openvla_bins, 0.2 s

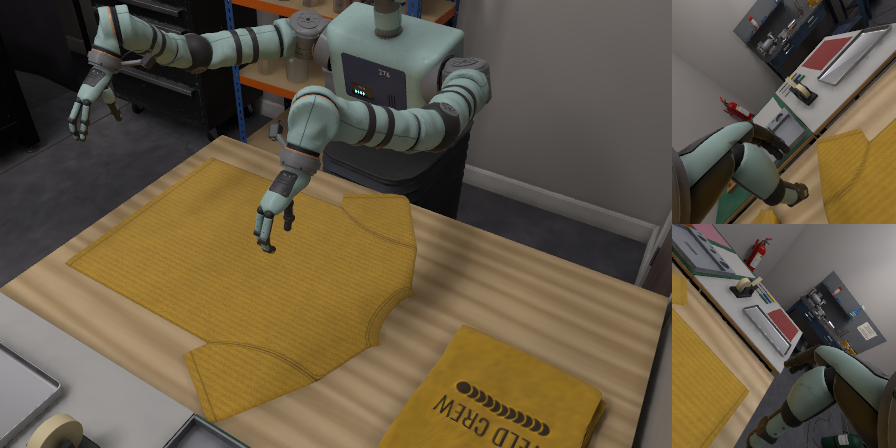R -482 -199 1208, -6 79 61, -50 51 -70, 81, tips 13 -10 103, 18 89 104, 3 90 105. L -95 18 961, -1 76 65, 51 -55 66, 43, tips 12 -12 104, 18 -67 105, 4 -68 105. Base. Camera 923, 1 -76 -65

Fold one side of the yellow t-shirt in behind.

130 128 134 133 135 124 255 128 128 128 128 128 128 128 128 128 128 128 128 128 128 128 138 128 128 128 128 128 128 128 128 128 128 128 128
